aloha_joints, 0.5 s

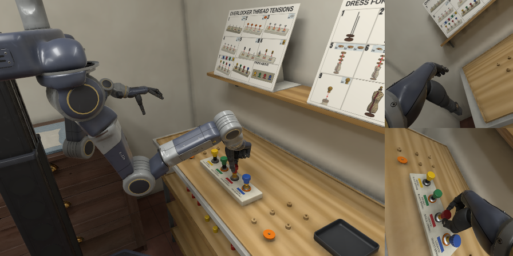R joints -14 25 30 90 18 -90 -54, 522 -179 89, 1 -1 -100, 75 66 0, 12, tips 15 28 124, 16 65 126, 7 45 63, -10 42 56, -22 41 51. L joints 22 -7 30 127 52 -72 -43, 399 351 201, 50 0 -87, -87 0 -50, 96, tips 15 12 123, 21 -106 124, 4 -106 125, -13 -107 122, -28 -104 102. Torso joints 589. Base. Camera 93 -819 589, 36 84 -41, 90 -43 -8
[0.385, -0.125, 0.516, 2.219, 0.903, -1.254, -0.757, 1.00, 0.015, 0.012, 0.123, 0.021, -0.106, 0.124, 0.004, -0.106, 0.125, -0.013, -0.107, 0.122, -0.028, -0.104, 0.102, -0.246, 0.435, 0.520, 1.568, 0.310, -1.563, -0.935, 0.12, 0.015, 0.028, 0.124, 0.016, 0.065, 0.126, 0.007, 0.045, 0.063, -0.010, 0.042, 0.056, -0.022, 0.041, 0.051, 0.589, 0.000, 0.000, 0.000]

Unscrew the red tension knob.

[0.385, -0.125, 0.517, 2.221, 0.903, -1.256, -0.756, 1.00, 0.015, 0.012, 0.123, 0.021, -0.106, 0.124, 0.004, -0.106, 0.125, -0.013, -0.107, 0.122, -0.028, -0.104, 0.102, -0.002, 0.760, 0.330, 1.041, 0.411, -1.985, -1.803, 0.00, 0.016, 0.042, 0.120, 0.018, 0.047, 0.120, 0.007, 0.044, 0.063, -0.010, 0.042, 0.056, -0.021, 0.041, 0.051, 0.588, 0.000, 0.000, 0.000]
